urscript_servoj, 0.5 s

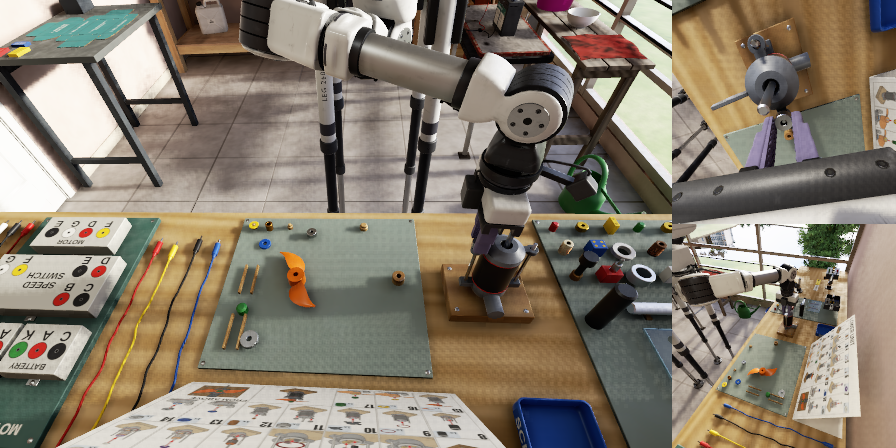R joints 35 112 -93 102 -69 83 160, 717 145 159, 0 0 -100, 100 -9 0, 19. Torso joints 606. Base. Camera 1071 -29 582, -67 -9 -74, -7 100 -6
servoj([0.6180, 1.9547, -1.6188, 1.7755, -1.2015, 1.4522, 2.7851])
rq_move(210)
set_torso([0.606])
set_base([0.000, 0.000, 0.0000])

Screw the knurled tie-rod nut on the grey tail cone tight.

servoj([0.6169, 1.9577, -1.6199, 1.7740, -1.1985, 1.4516, 2.8000])
rq_move(175)
set_base([0.000, 0.000, -0.0002])
